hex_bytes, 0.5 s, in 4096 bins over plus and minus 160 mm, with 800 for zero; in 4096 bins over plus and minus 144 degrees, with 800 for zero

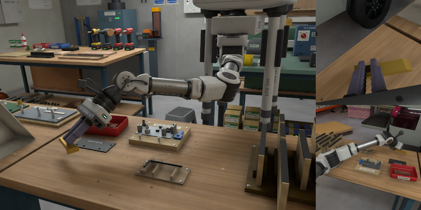R -257 330 676, -67 58 -47, -57 0 82, 10. Base. Camera 404, -1 33 94, 100 4 0

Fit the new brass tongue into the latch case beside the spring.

5257DB2858A9807788FFA800800800
